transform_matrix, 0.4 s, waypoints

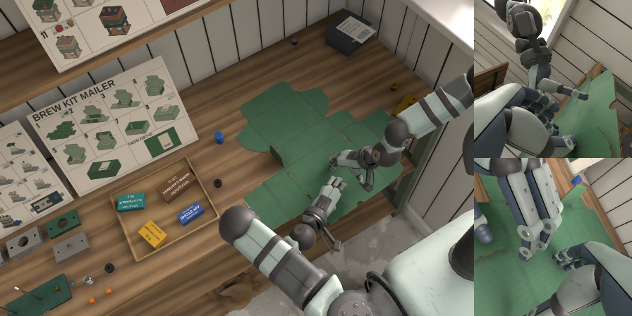R 450 -88 868, -5 -2 -100, 91 41 -5, 81, tips 13 -10 103, 18 88 105, 4 89 106, -10 89 102. L 407 -27 884, 32 -59 -75, -34 66 -67, 38, tips 14 -15 105, 17 -65 105, 3 -65 105, -10 -66 102. Base. Camera 4 366 2030, 50 -15 -85, -48 -87 -13
right matrix: -0.409 0.911 -0.049 0.450 0.912 0.409 -0.017 -0.088 0.004 -0.052 -0.999 0.868; gripper: 0.081; thumb: 0.013 -0.010 0.103; index: 0.018 0.088 0.105; middle: 0.004 0.089 0.106; ring: -0.010 0.089 0.102
left matrix: -0.886 -0.337 0.317 0.407 -0.463 0.665 -0.586 -0.027 -0.013 -0.667 -0.745 0.884; gripper: 0.038; thumb: 0.014 -0.015 0.105; index: 0.017 -0.065 0.105; middle: 0.003 -0.065 0.105; ring: -0.010 -0.066 0.102
base: 0.000 0.000 0.000

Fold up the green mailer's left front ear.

right matrix: -0.411 0.908 -0.078 0.448 0.911 0.411 -0.025 -0.088 0.010 -0.081 -0.997 0.863; gripper: 0.080; thumb: 0.013 -0.010 0.104; index: 0.018 0.089 0.105; middle: 0.004 0.087 0.106; ring: -0.010 0.088 0.102
left matrix: -0.868 -0.383 0.315 0.411 -0.496 0.682 -0.537 0.010 -0.009 -0.622 -0.783 0.918; gripper: 0.061; thumb: 0.012 0.004 0.103; index: 0.017 -0.069 0.105; middle: 0.003 -0.069 0.105; ring: -0.010 -0.069 0.102
